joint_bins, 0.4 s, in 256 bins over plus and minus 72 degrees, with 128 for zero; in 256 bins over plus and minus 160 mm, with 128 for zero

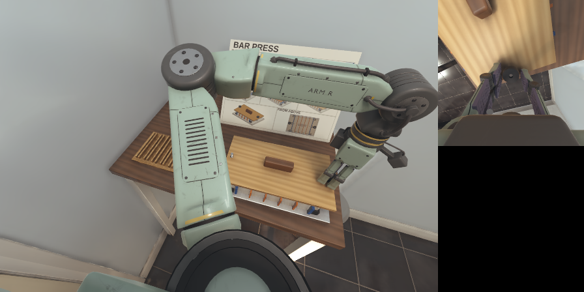R joints -31 109 79 121 -113 -89 -157, 553 -216 924, -1 0 -100, 91 -42 -1, 38. Torso joints 619. Base. Head 14 50. Camera 231 18 1345, 63 15 -76, 24 -97 0

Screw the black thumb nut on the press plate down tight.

128 128 128 128 128 128 123 51 128 128 128 128 128 128
